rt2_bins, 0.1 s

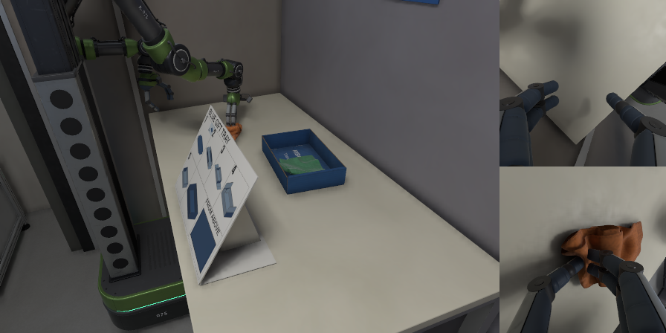R 458 48 23, -24 -47 -85, -38 -76 53, 2, tips 0 -7 146, 12 13 147, -12 12 148. L 189 205 112, 37 4 -93, -78 -52 -34, 66, tips 0 42 146, 12 -41 146, -12 -41 147. Base. Camera 156 -1223 625, 24 81 -53, 95 -30 -4

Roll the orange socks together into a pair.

0 128 127 129 131 126 128 255 128 128 128 128 128 128 128 128 128 128 128 128 128 128 128 120 128 128 128 128 128 128 128 128 128 128 128 128
